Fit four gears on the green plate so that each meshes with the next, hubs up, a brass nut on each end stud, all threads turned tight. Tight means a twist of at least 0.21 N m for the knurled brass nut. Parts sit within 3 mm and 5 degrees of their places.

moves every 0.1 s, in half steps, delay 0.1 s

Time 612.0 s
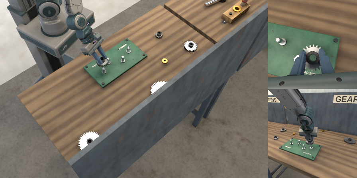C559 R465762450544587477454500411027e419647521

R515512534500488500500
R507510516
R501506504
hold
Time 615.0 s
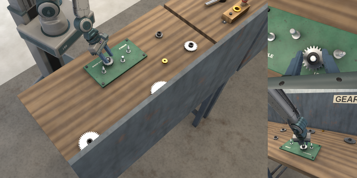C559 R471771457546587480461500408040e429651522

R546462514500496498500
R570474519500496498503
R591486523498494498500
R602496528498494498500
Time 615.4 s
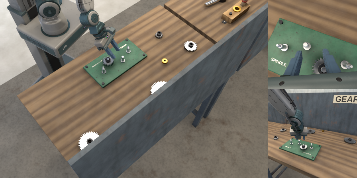C559 R484765461548586482463500407043e428650525

R606500529498494498500e557532532
R606500529499494496503e557534532
R606500529499492496500e553534528
R606500529499492496500e550536525
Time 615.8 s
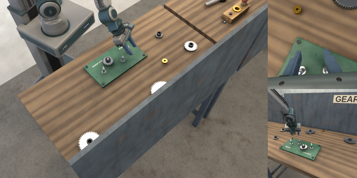C559 R506765467550585483468500405046e439657532

R606498529499492496500e548538524
R606498530499494496504
R606498529499494496500
R606500529499494496500
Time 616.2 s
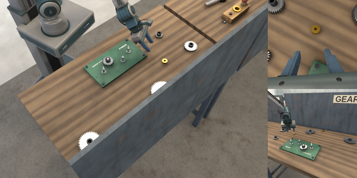C559 R529765473553583485473501404050e450665537

R606500529499494496500
R606498529499494496503
R606498529499492496500e549556512
R607498527499492496500e549560510
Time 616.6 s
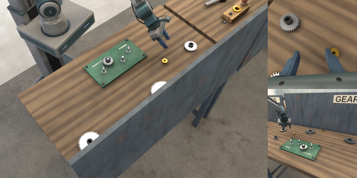C559 R551765480556582488478501403053e460676540

R607500527499494496500
R601502525499494496503
R595510524499494496500
R579518521499496496500
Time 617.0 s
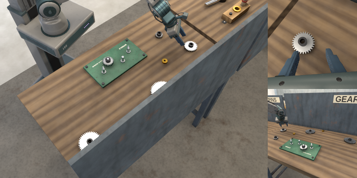C559 R570766485557581490482500402056e467686540

R560526515499498496500
R541524511
R522520505
R510512502
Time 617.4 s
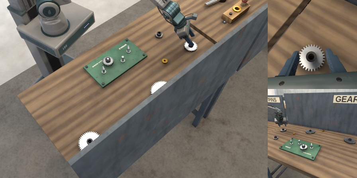C559 R581772488559580490483500401056e474698538

hold
hold
hold
R500508500
R502518502
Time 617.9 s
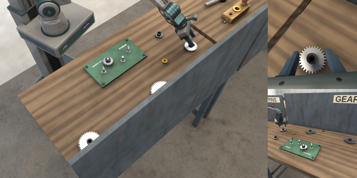C559 R582773488559580490483500401056e475699537

R504530503
R504534503
R502532502e507520504
R500522502
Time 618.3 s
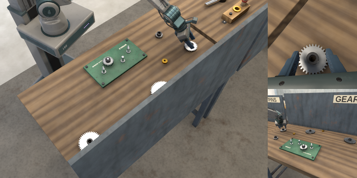C559 R582780489559580490483500401056e476702537

R500510500
hold
hold
R500500500500500500460
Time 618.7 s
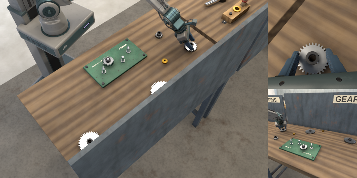C559 R582781489559580490483500401056e476703538

R500500500500500500460
R500500500500500500461
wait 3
R498490500
R498480500
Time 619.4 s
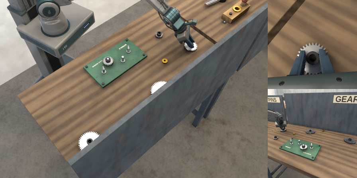C559 R582781489559580490483500401028e476703538

R500456500
R498438500
R489424496
R473430490500502500500
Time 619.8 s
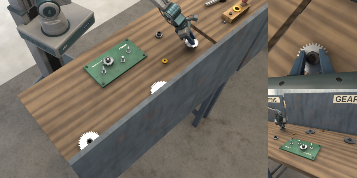C559 R582772489559580490483500401028e475700538

R451444480500508500500
R430466471500510500500e465446519
R411482467500512500500
R398492460500514500500
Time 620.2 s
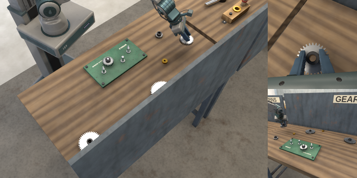C559 R569762483558580486477500403028e467686541

R392498459500516500500
R393500457500516500500
R394500459500514500500e456448497
R392498459500514500500
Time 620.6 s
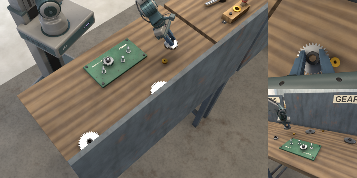C559 R550762476557580480467500405028e459676541

R392498459500516500500
R394498459500516500500
R395498457500516502500
R395498457500514502500e457462481
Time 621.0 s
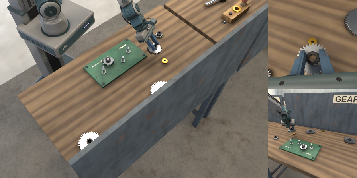C559 R528762467555580474457500410028e449666538

R395498457500514500500e459466481
R394500459500516500500e459470479
R392500459500516500500e459472479
R392498459500516500500e461476480
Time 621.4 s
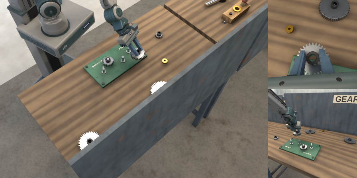C559 R503762457551580468446500416028e438657533

R395498457500514500500e465478480
R395498457500514500500e470480479
R396498458500516500500e472482480
R398500460500516500500e474486480
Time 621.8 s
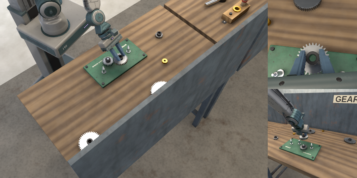C559 R481762448547580463438500422028e432652529

R411502467500512500500e482492480
R426504472500510500500
R451502481
R473502490500504500500
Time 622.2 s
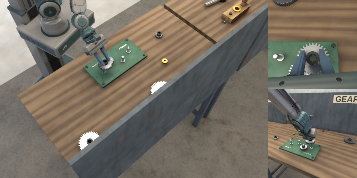C559 R465762442545580459432500426028e430651526

R489500496
hold
hold
R500504500
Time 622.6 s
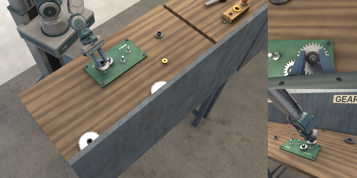C559 R464763441544580459432500427028e430651525

R502510498
R502520498
R500524498
R500528500
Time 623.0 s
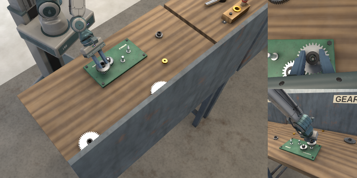C559 R464767441544580459432500427028e437655525

R500530500
R498530502
R498530502
R498524500
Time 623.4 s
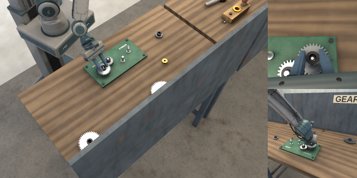C559 R464773441545579459432501427028e446660524

R498524500
hold
hold
R498498500500500500500
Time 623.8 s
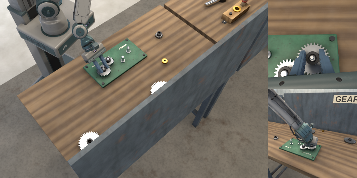C559 R464775441545580459432500427027e449663523

hold
hold
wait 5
R500498500500500500513
R500502500
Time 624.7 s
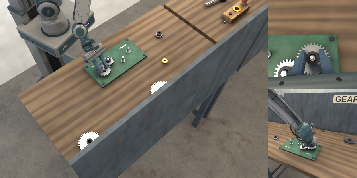C559 R464775441545580459432500427029e449663523

R500504500
R500504500500500502500
hold
R500494500
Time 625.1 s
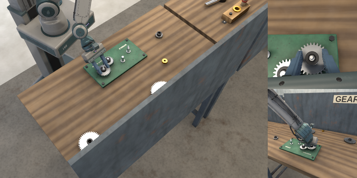C559 R464776441544580459432500427040e449663524

R500486500
R499474494
R499464485500502500500
R497460467502506500500
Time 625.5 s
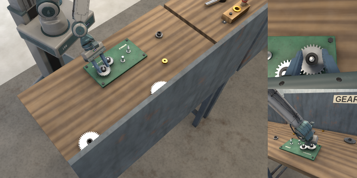C559 R464771440544580458431500427040e443659523

R493464445502510500504
R490476420500512500500
R490490402500514500504e530522447
R490498392500516500500e544534438
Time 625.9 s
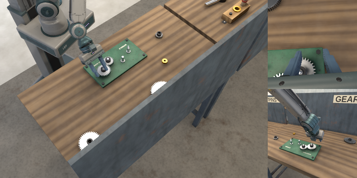C559 R462766425540580456426500433045e441658515

R489500389500516500500e543538433
R487500389500516500500e537540430
R487500389500516500505e533544429
R487500387500516500500
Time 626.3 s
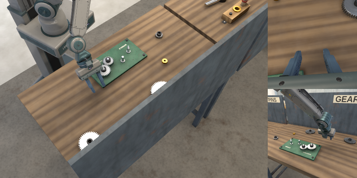C559 R460766402535581452418500442050e449666500

R487500389500516500500
R487500389500518500500
R487500389498518502504e519556430
R487500387498516502500e517560430
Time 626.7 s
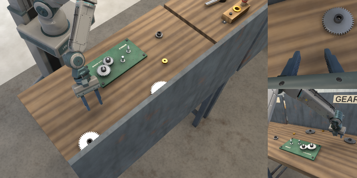C559 R457766378528581448412500452054e453676485

R489500389500516500500e511562429
R488502393500516500500e503562427
R488510401498514500500e498562430
R491520418498510500500
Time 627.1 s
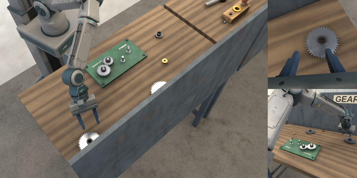C559 R455767359523581446408500461054e455686474

R493526437498506500500
R496524460498504500500
R498520479
R502512492
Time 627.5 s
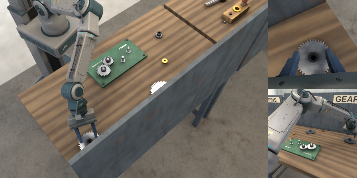C559 R453773347520581445406500465054e453696463

hold
R500500500
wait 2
R500504500
R500510500
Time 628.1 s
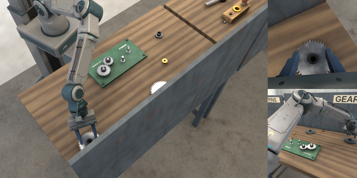C559 R453774347521581445406500465054e453697462

R500522502
R500530502
R500530502
R500522500
